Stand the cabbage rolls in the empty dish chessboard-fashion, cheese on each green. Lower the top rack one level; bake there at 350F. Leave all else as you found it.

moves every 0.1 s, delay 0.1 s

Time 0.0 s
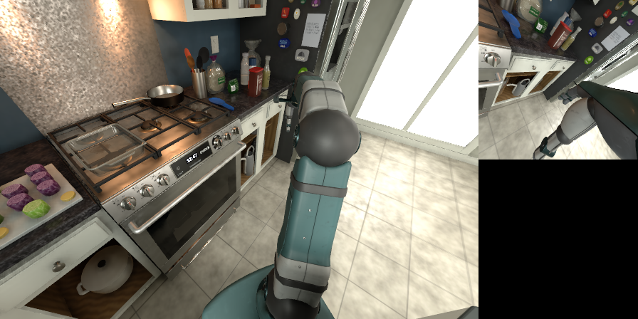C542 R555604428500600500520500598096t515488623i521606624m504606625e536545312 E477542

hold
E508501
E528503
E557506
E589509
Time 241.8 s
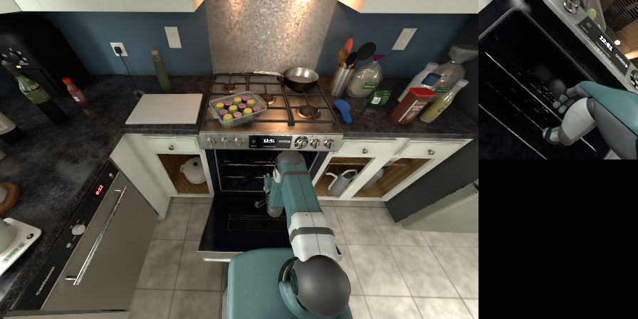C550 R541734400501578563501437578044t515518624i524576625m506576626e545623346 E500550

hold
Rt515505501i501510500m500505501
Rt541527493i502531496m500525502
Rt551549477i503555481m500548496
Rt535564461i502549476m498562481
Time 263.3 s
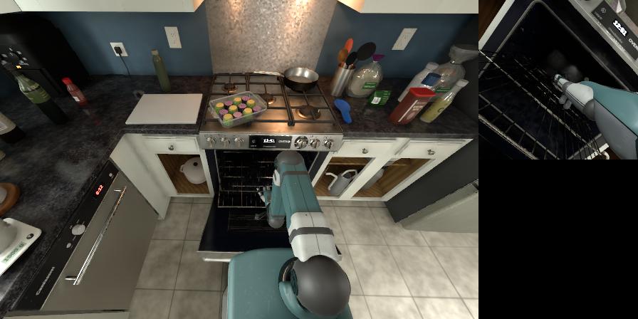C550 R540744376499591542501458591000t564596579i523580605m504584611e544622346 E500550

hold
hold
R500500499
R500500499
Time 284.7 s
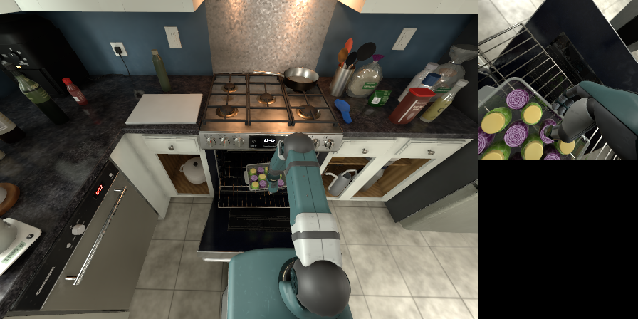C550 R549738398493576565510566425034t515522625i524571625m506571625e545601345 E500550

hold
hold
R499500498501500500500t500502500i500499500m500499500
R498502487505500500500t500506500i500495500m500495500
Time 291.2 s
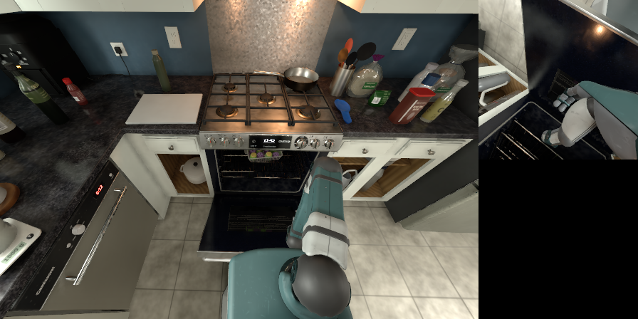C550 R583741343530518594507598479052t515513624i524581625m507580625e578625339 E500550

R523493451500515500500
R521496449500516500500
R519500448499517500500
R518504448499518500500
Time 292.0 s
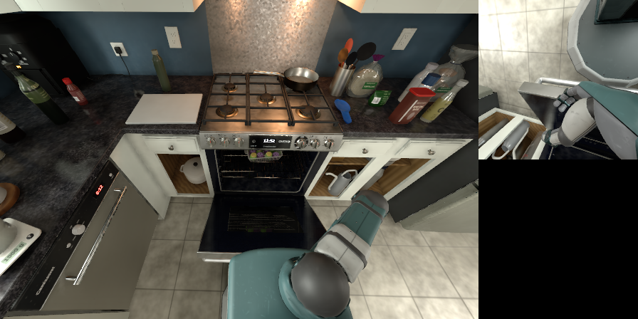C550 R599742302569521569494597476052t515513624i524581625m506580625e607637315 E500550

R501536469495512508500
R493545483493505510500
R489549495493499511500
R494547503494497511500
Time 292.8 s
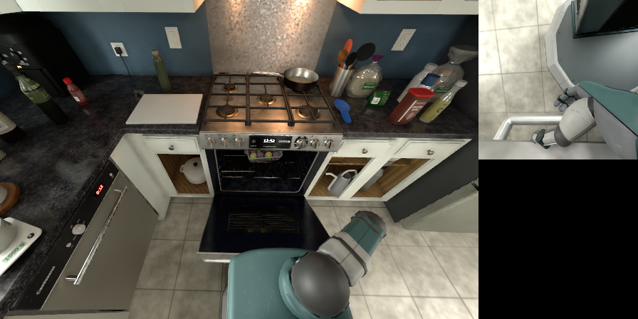C550 R598774294569544557472590466063t534502623i524581625m506580625e610653304 E500550

R532517524t475511502i500495500m500495500
R525512520t469509504m500499500
R512503509t485505500i500495500m500501500
R503499500497498502500i500495500
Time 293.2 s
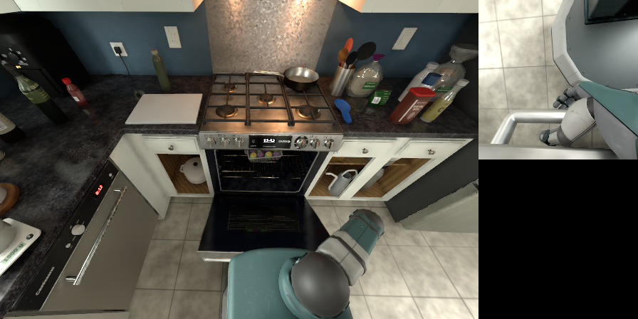C550 R606780300568544558472589465051t516512625i524576625m507579625e609652305 E500550

Rt499504500i500495500
Rt499504500i500495500
Rt500504500i500495500
Rt500505500i500495500
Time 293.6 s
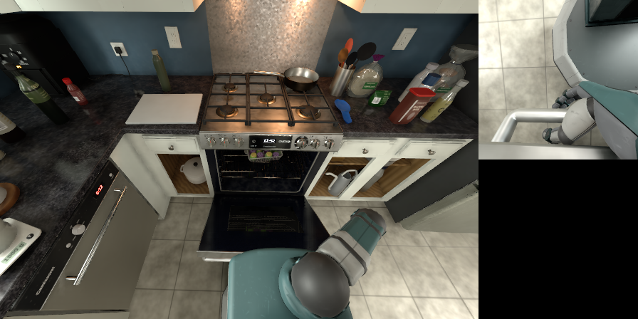C550 R606780300567545558472589463043t515517624i524570625m507580625e609651305 E500550

Rt500504500i500495500
Rt500504500i500495500
Rt500504500i500495500
Rt500504500i500495500
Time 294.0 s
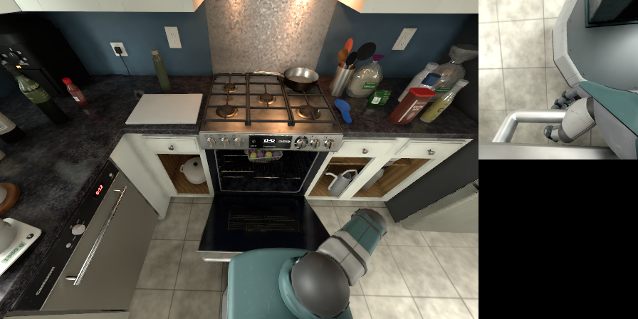C550 R606780300567546558472589463035t515522624i524564625m507580625e609651305 E500550

Rt500504500i500495500
Rt500505500i500495500
Rt500505500i500495500
Rt499500500i500495500
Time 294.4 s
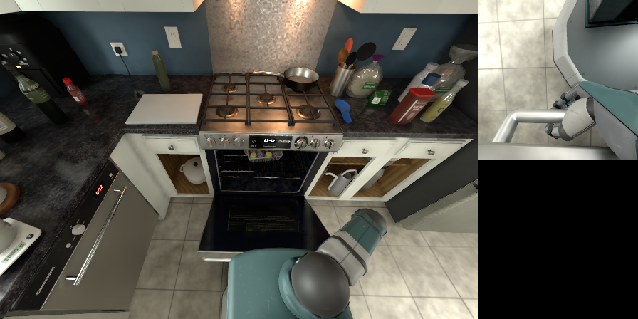C550 R606780300567546558472589463027t515527625i524558626m507580625e609651305 E500550

Rt501510497i499495498m500495499
Rt502518494i498492496m500491498
Rt502517495
Rt503517495i498490496m500494499
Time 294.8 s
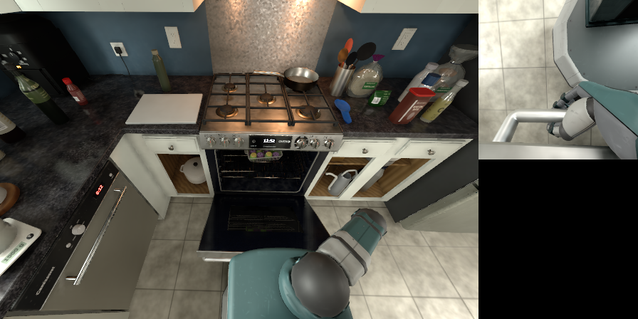C550 R606780300567546558472589463019t514531623i524557625m507574624e609651305 E500550

Rt505519493i498488495m499495499
Rt505522492i497486495m499495499
Rt506524490i497485493m500495498
R498498499t507528487i496482491m500494498
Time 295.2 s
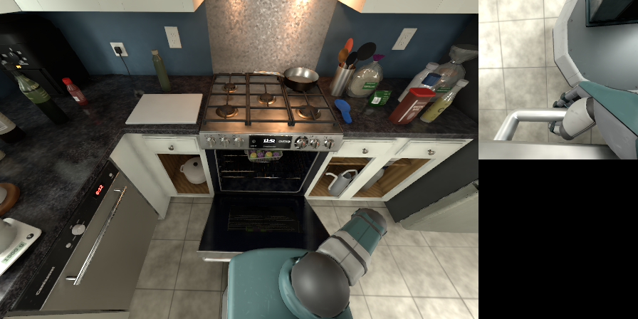C550 R607780301567546558472589463013t513534623i524557625m506567622e609651305 E500550

R498487503500498500500t507527488
R498475508500496500500t507528488i495477490m500494499
R497465513501495499500t506522490i495471488
R497459517501494498500i494470488m500496499
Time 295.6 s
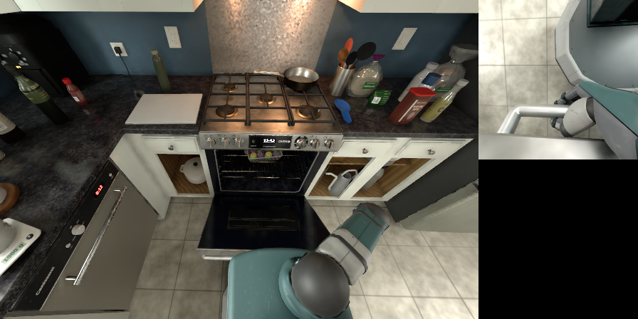C550 R607773304565546561473589462004t514542621i525561626m506561621e609646308 E500550

R499454522502492497500i492469487
R499451525502492497500
R499450529503491496500
R499452531503491496500t507523489i492471486
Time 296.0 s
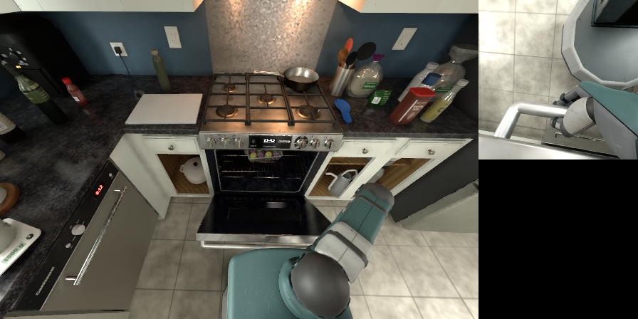C550 R607755315559542569480590462002t513541621i526558627m506558620e607629317 E500550

R499453533503491496500
R498455535503491496500
R498456537504491496500t508522489
R498457538503491497500
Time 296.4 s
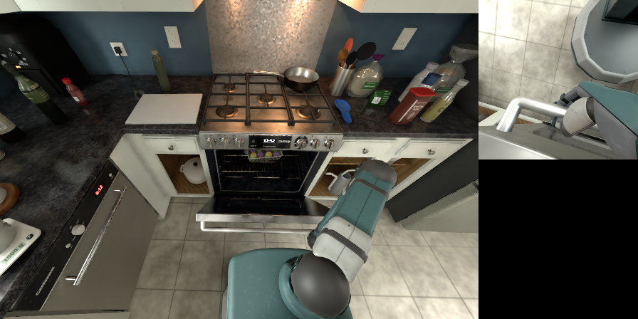C550 R607734333551536578490593465000t515542621i525557626m506558620e597605325 E500550

R498459540503492497500t505526487i494478491
R498461541504492497500
R499463542504492496500
R500464544504492496500
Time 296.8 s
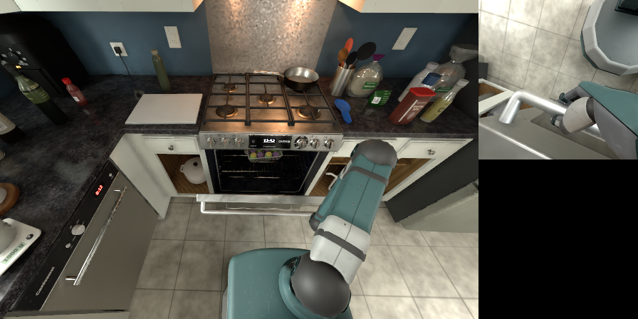C550 R606719352543530585496595468000t517545621i529559627m506558620e587589327 E500550

R500466546504493497500
R500465547504493497500
R500467548504493496500
R501471549504493496500
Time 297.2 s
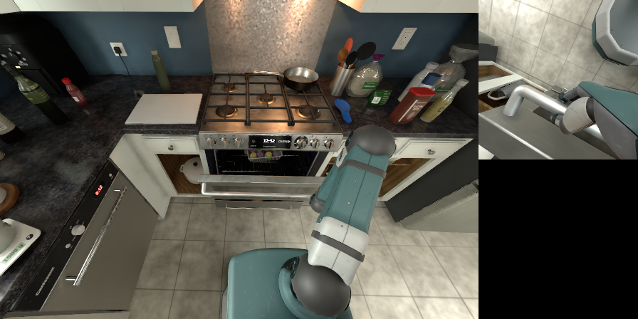C550 R606708371537525589501596473000t517547620i530560627m506558620e581581327 E500550

R502475549504494497500
R502477549504494497500t502519489i489475490
R502480546504495497500
R501484540503496497500
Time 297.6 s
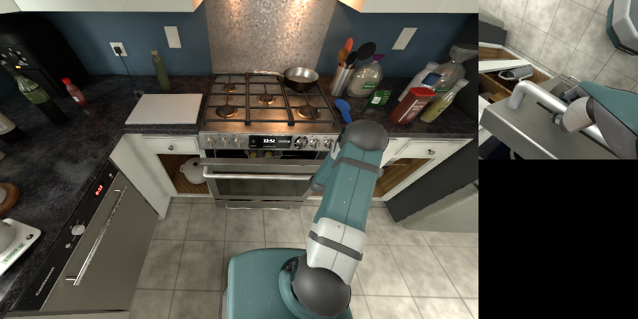C550 R606699396530518594506598479000t519550618i525558627m506558620e574577329 E500550

R501487534502496497500
R501493529502497498500t500512494i496482493
R501495516t500504498i499494498
Rt500499500i500503500m500501500
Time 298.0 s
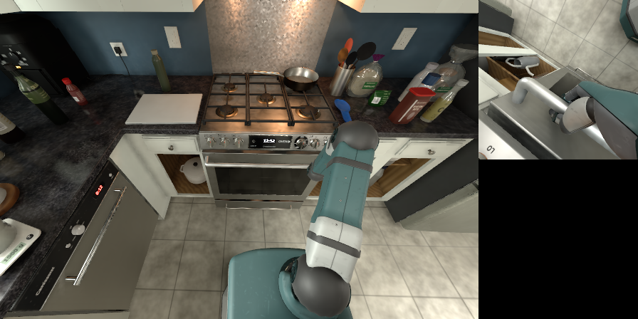C550 R606696409527514595509598483000t519550618i525556626m506558620e572580331 E500550

Rt500498500i500505500m500503500
Rt500496500i500506500m500506501
Rt498477504i501520499m500519504
Rt498471504i500518498m500516504
